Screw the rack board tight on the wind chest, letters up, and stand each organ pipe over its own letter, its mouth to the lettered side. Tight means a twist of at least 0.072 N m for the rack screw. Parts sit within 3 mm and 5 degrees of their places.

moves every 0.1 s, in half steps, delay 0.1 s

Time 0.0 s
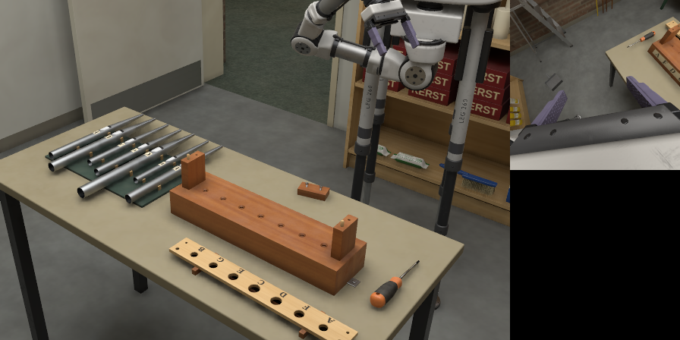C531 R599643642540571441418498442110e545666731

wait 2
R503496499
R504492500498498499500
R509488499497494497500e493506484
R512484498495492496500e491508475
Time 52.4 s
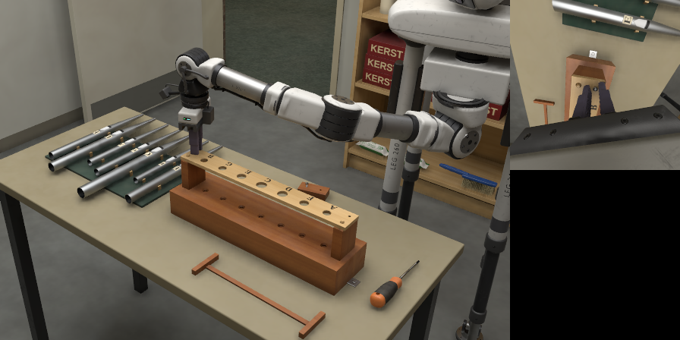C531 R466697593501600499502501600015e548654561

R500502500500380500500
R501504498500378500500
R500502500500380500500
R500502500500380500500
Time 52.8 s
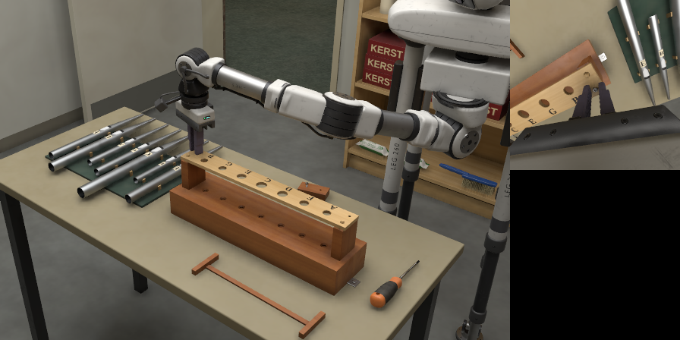C531 R467697593501600499425501566015e549652561

R498504499500378500500
R499504502500380500500
R499504502500380500500
R499504502500380500500
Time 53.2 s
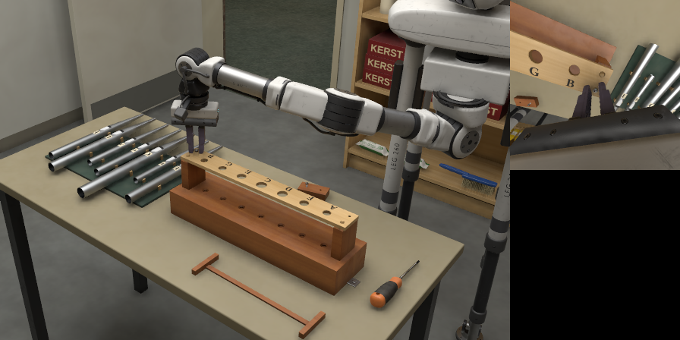C531 R467697593501600499401501485015e549649561

R498504499500380500485
R498504499500410500500
R498504499500456500500
hold
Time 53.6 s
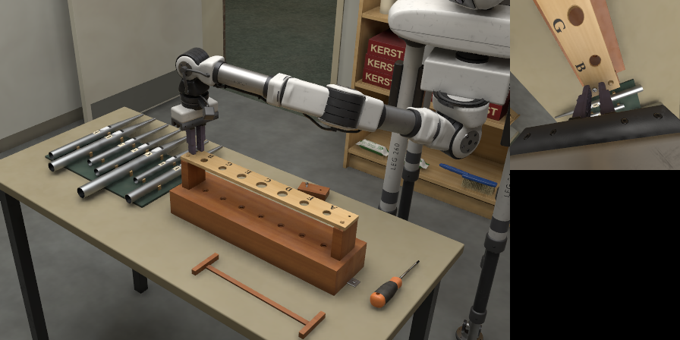C531 R466697593501600499428500431011e550648562

hold
hold
hold
R498504499499530502500
R498504499499578502500
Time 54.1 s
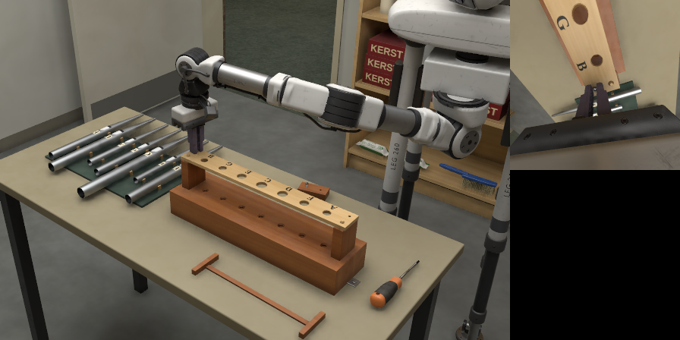C531 R467697593500600499424500435008e550648562

R498504499500610500500
R498504499500622500500
R499504497500624500500
R499502497500622500500
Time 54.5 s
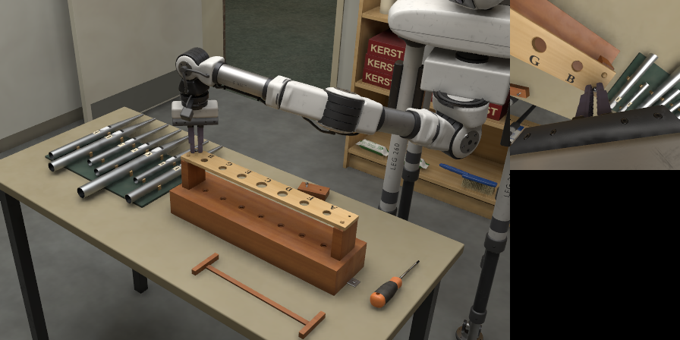C531 R466697593501600499401501511008e549650561

R499502497500622500500
R499502497500624500500
R499502497500624500500
R499502497500622500500
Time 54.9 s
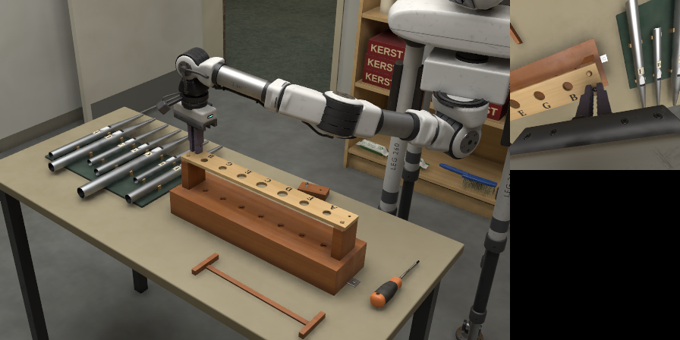C531 R466697593501600499445501584008e548652561

R499502497499622502500
R499502497499622502500
R499504497500622500500
R499504497500622500500
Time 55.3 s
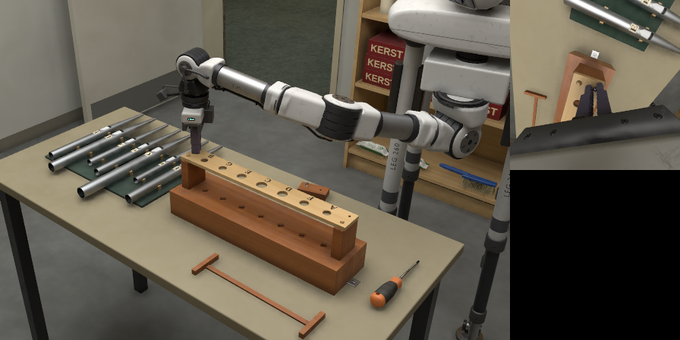C531 R466697593500600499529501596008e548654560

R499504497500622500500
R499504497500622500500
R499504497500624500500
R499504497500624500500
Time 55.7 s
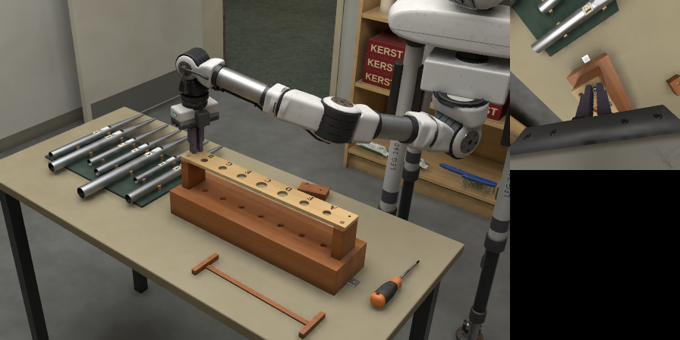C531 R466697593501600499592500539008e548656560

R499504497499622502500
R499504497499622502500
R499504497500622500500
R499504497500622500500
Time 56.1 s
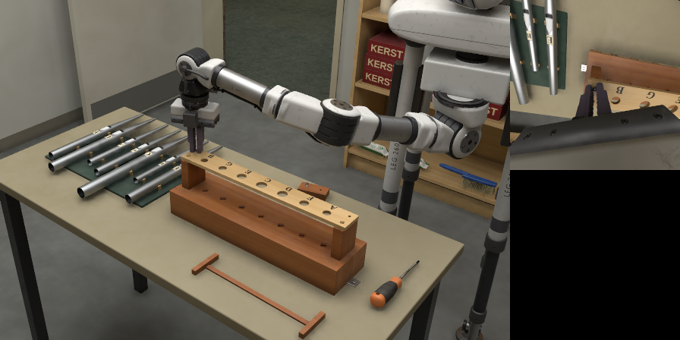C531 R466697593500600499589499455008e547657560

R499504497500622500500
R499504497500624500500
R499504497500624500500
R499502497500622500500
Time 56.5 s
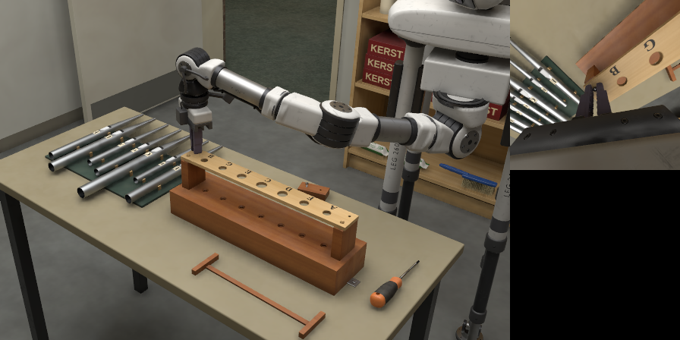C531 R467697593501600499523499403008e547658560

R499502497500592500500
R499502497500546500500
hold
hold
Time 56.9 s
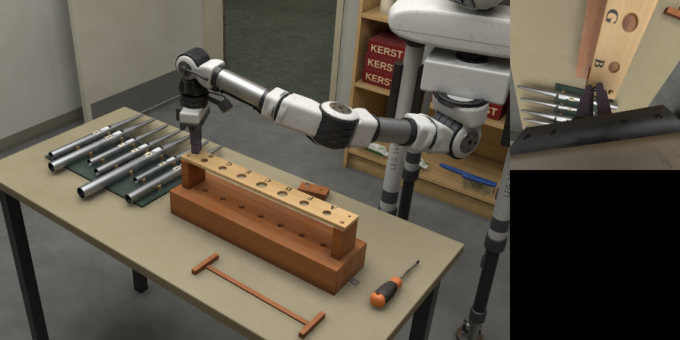C531 R467697593501600499482499402008e547658560

R499502497500500500510
R499502497500500500507
hold
hold
hold
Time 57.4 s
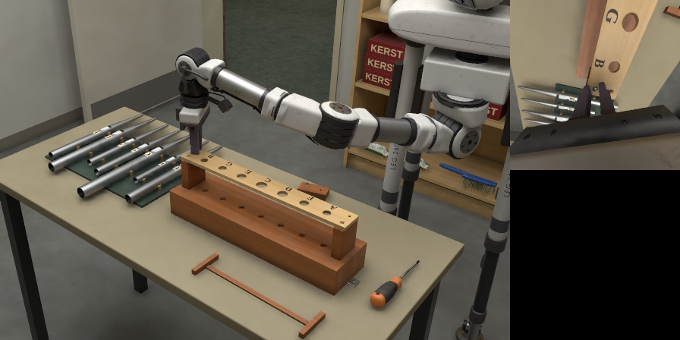C531 R467697594501600499482499402017e547658560

R499502497499472502500
R499502497500426500500
R499504497500396500500
R498504499500386500500
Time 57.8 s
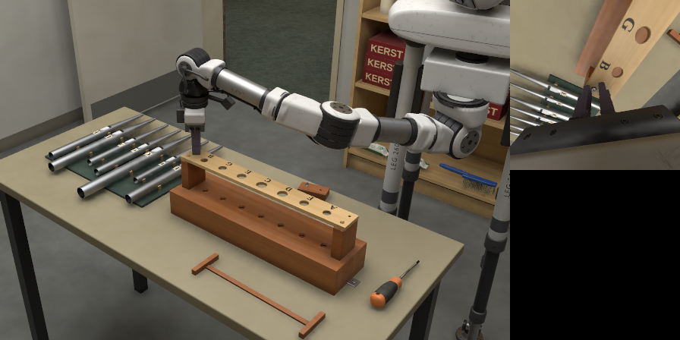C531 R466697593501600499526499403014e547658560

R499502502500384500500
R498502499500384500500
R498502499500384500500
R499502497500384500500
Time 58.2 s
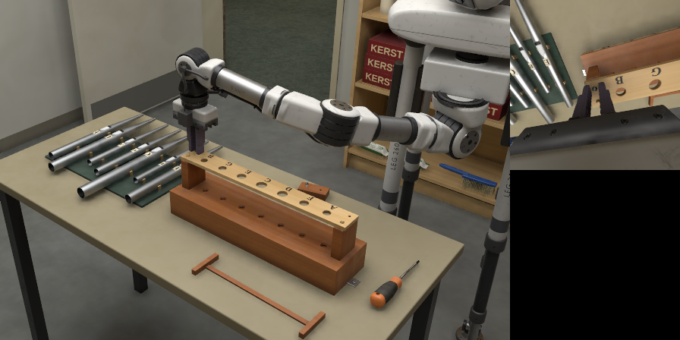C531 R466697593501600499589499454015e547657560

R498502499500384500500
R498502499500384500500
R501502498500384500500e502502496
R501502498500384500500
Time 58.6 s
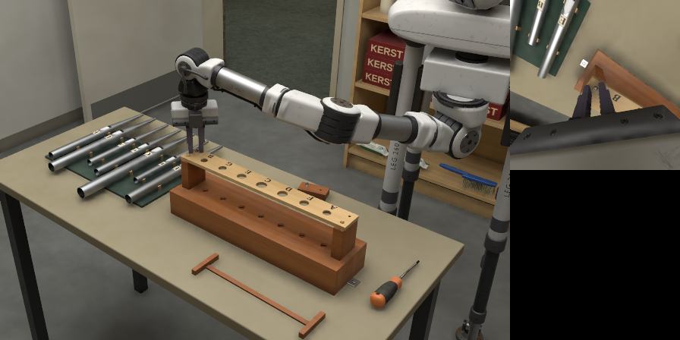C531 R466697593501600499593500536015e548656560

R500502500500384500500
R500502500500384500500
R499502502500384500500
R499502502500384500500
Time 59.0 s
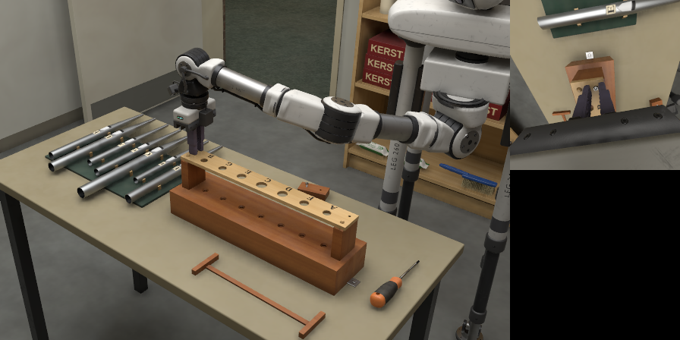C531 R466697593501600499535501593015e548655560

R499502502500384500500
R500502500499384502485
R498502499499414502500
R498504499500458500500
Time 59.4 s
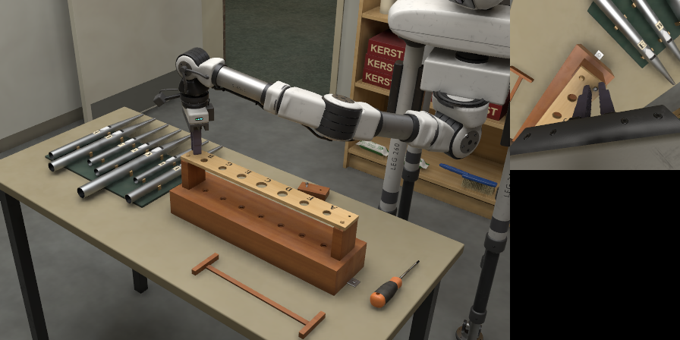C531 R466697593500600499461501592015e548653560

hold
R501504498
hold
R501504498500502500500
R501504498500530500500
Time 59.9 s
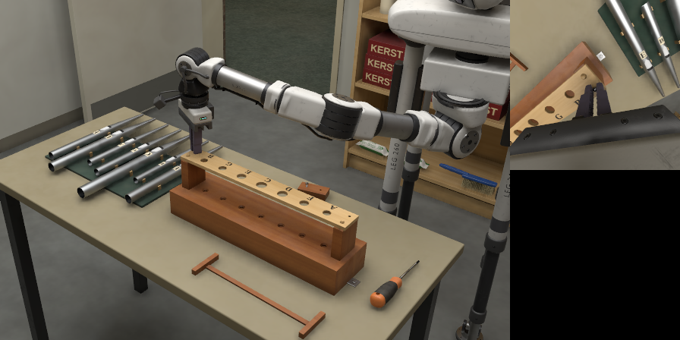C531 R466697593500600499456501590008e548653560

R501504498500576500500
R501504498500606500500
R501504498498616499500
R501504498498618499500
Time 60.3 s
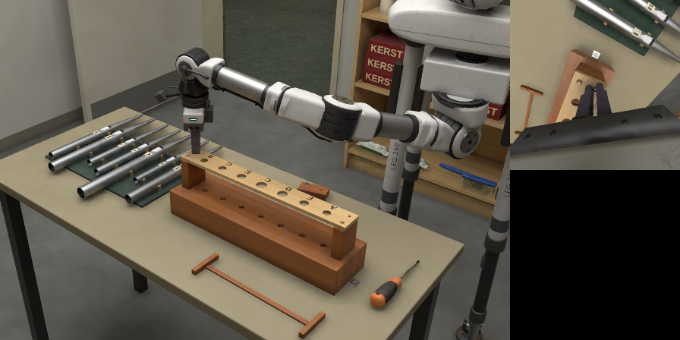C531 R466697593500600499509501600008e548654560

R501504498500618500500
R502504496500618500500
R500504496498618499500
R500504496498618499500
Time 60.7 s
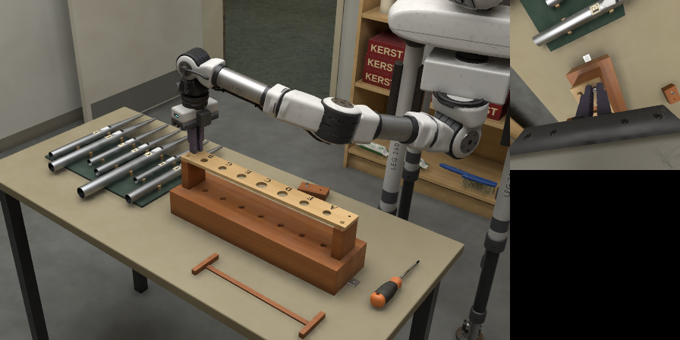C531 R466697594500600499580500560008e548656560

R500504496498618499500
R500504496500618500500
R500504496500618500500
R500504496499618502500
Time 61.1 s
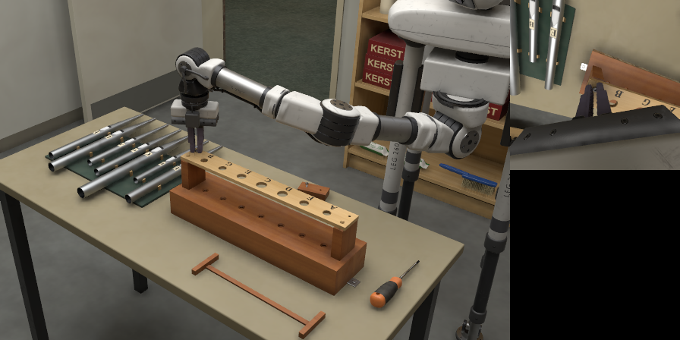C531 R467697594501600499595499470008e547657560

R500504496499618502500
R498504495500618500500
R498504495498618499500
R497504497499618502500
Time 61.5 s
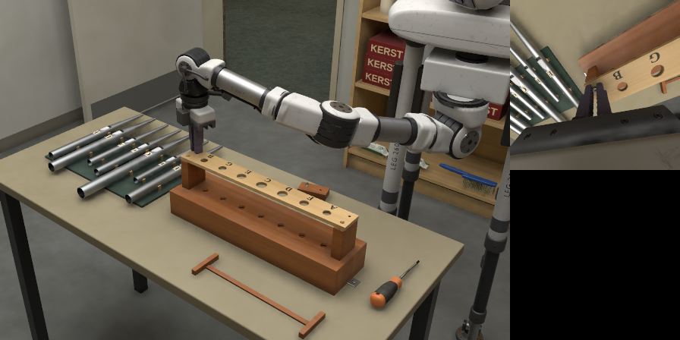C531 R467697594501600499542499409008e547658560

R497504497499618502500
R497504497500590500500
R497504497500544500500
R497504497499514502500
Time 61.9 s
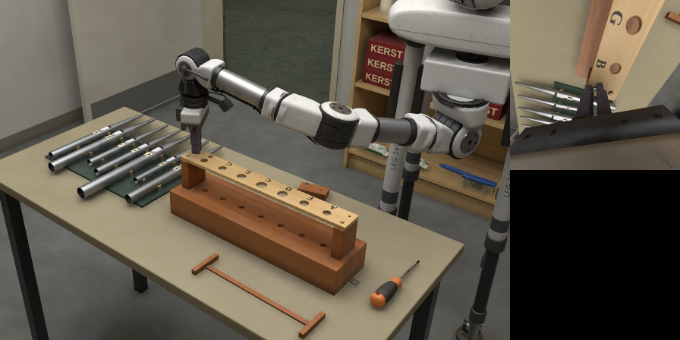C531 R467697593501600499483499401008e547659560

hold
R500502500500500500500
hold
hold
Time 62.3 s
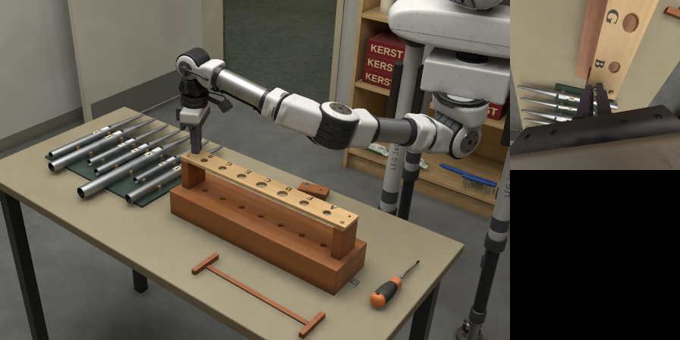C531 R467697593500600499483499402008e547659560

hold
hold
R500500500500500500500
hold
hold
hold
R500500500500500500514
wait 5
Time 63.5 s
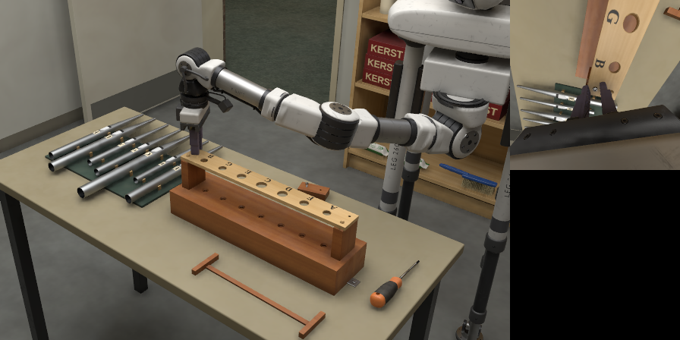C531 R467697593500600499483499402022e547659560

hold
hold
R500482500500502500500
R507464499
R538464507500490500500
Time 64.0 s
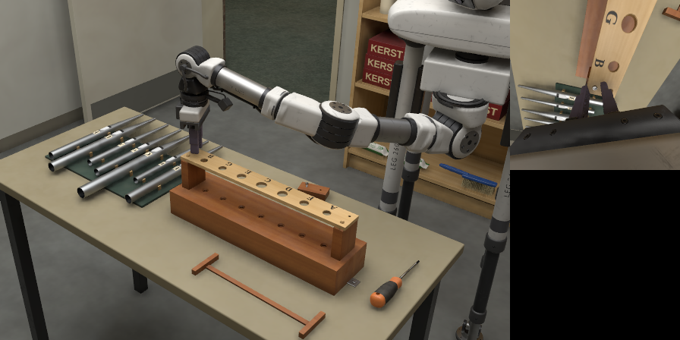C531 R467693593500600499482499402022e547657560

R574480515500474500500
R594506519500444500500
R599526521500416500500
R595538522501400498500
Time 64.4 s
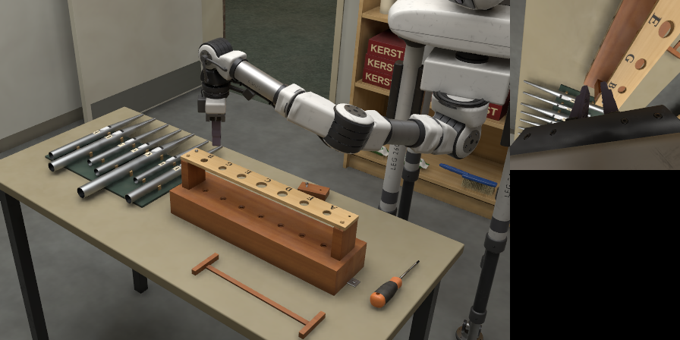C531 R484693597500600498519499402022e555655547

R589538520503396499500
R585538520503396499500
R586536518501394498500
R585536520501394498500
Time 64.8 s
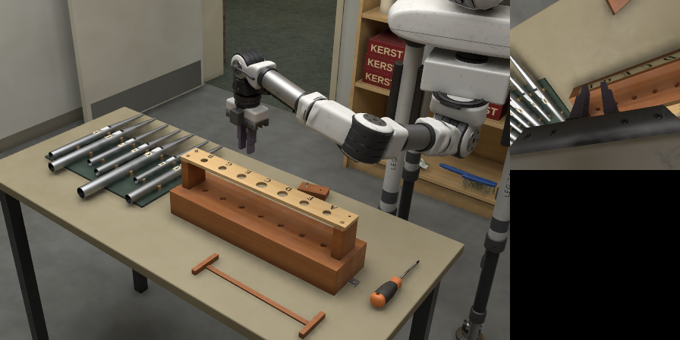C531 R502701601500600499581500442022e563654537

R585536520503396499500
R586536518503396499500
R586536518501396498500
R593540521501400498500e525504476
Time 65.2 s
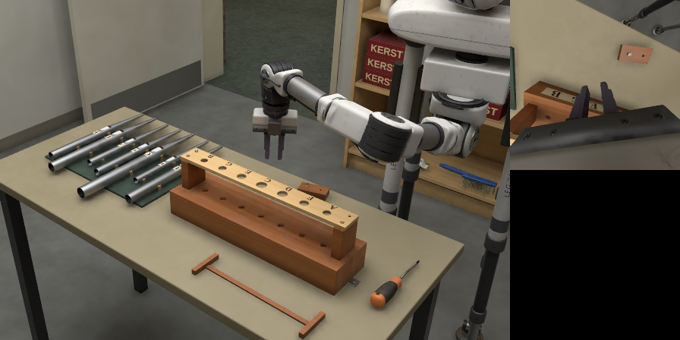C531 R520708605500600499599500513022e571649532

R597542523502410501500e523512477
R584550517502436501500e518510482
R562556513501466498500
R536550508501486498500
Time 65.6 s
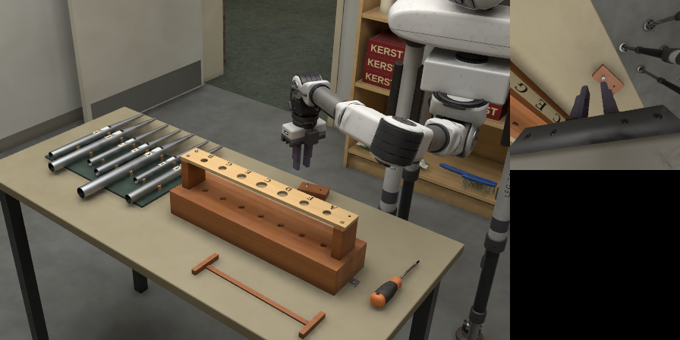C531 R538718609500600499582501557022e575651528

R512538503
R502520501
hold
hold
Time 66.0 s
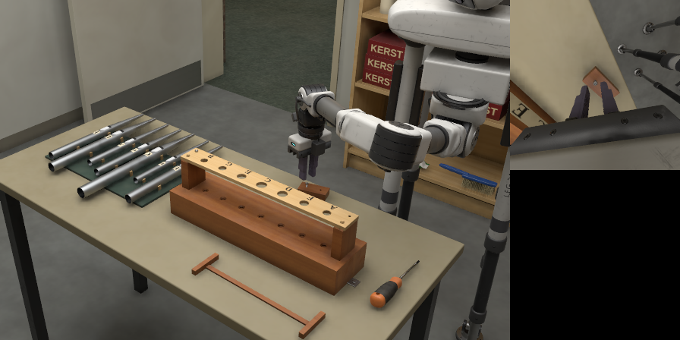C531 R539724609500600499581500559022e574653527

hold
R500510500
R500520500
R500524500
R500522500
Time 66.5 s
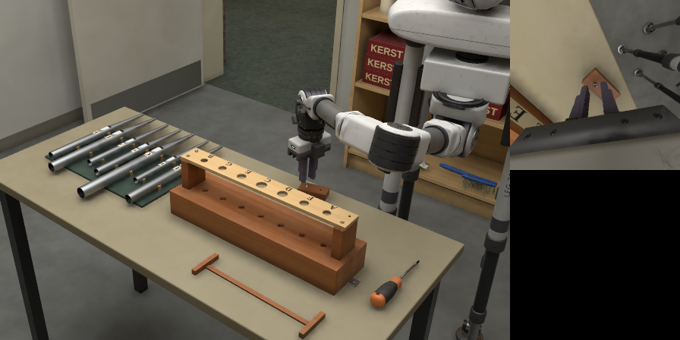C531 R539727609500600499581500559022e573654527

R500516500
R500512500
hold
hold
